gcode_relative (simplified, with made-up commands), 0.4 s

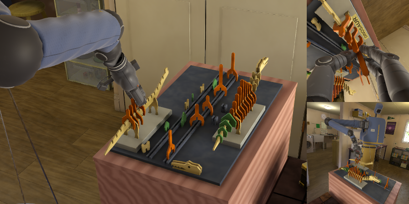R 548 -302 148, 36 33 -88, -18 94 28, 1, tips 0 -14 177, 15 13 179, -15 8 177. Base. Camera 285 -1552 927, 20 82 -53, 96 -27 -5

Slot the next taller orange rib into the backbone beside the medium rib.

G91 G1 X-1.0 Y1.5 Z-7.1 A-0.3 B-0.6 C-0.5 S0.0
